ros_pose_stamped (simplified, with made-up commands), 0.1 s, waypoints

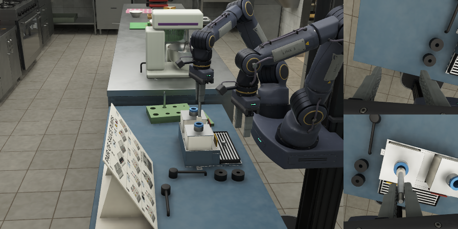R 439 82 273, 0 0 -100, 34 -94 0, 11. L 341 353 271, 0 0 -100, 17 -98 0, 58. Base. Camera 668 1473 820, -8 -91 -40, -100 8 1
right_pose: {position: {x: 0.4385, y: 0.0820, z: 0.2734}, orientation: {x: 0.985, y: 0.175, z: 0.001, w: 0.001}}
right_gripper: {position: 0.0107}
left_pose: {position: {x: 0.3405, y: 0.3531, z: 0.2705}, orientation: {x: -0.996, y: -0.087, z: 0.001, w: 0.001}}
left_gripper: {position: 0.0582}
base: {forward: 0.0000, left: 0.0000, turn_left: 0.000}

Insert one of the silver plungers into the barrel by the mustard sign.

right_pose: {position: {x: 0.4391, y: 0.0816, z: 0.2570}, orientation: {x: 0.985, y: 0.175, z: 0.001, w: 0.001}}
right_gripper: {position: 0.0002}
left_pose: {position: {x: 0.3406, y: 0.3525, z: 0.2707}, orientation: {x: -0.996, y: -0.087, z: 0.001, w: 0.002}}
base: {forward: 0.0004, left: 0.0002, turn_left: 0.000}
